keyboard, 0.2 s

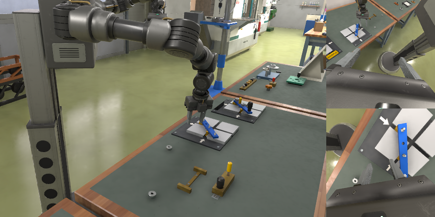R 162 516 1078, -6 97 22, 96 -1 28, 49. L -28 200 1529, -1 63 -78, -100 -1 1, 110. Base. Camera 610, 2 40 92, 100 -4 0

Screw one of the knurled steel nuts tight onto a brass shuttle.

R> a34 f1 s31 k3 q3 l1 z3
